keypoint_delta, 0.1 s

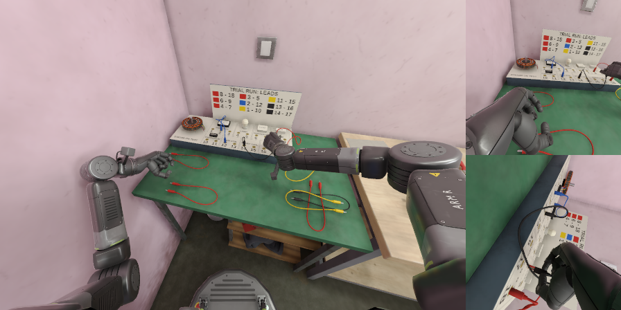R 215 498 578, 56 43 71, -78 0 63, 0, tips 18 36 106, 19 57 108, 6 45 63, -10 43 56, -22 42 51. L -233 470 384, 67 74 2, 4 0 -100, 11, tips 17 -28 106, 17 -66 107, 6 -43 75, -10 -40 66, -21 -39 60. Base. Head 0 45. Camera 1457, 0 71 70, 100 0 0

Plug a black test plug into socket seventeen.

R500504501497498503505498497t501509496i502492496m500500500r500500500l500500500 L500500500500500504500500495t500500500i500500500m499500500r500500500l501500500 B500500500 E500500
